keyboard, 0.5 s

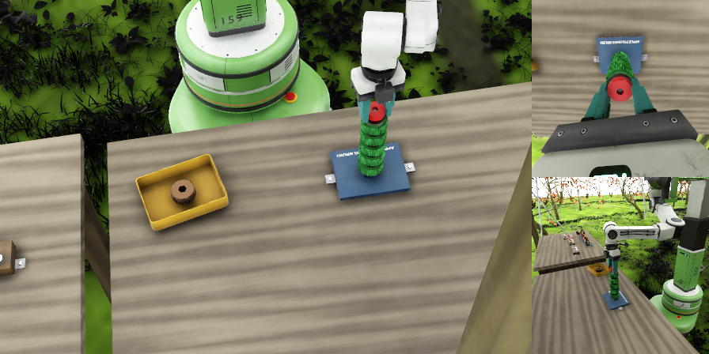R 142 1289 1022, 0 100 0, 96 0 29, 39. Base. Camera 1522, -5 83 56, 100 6 0

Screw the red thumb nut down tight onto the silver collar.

> e59 x11
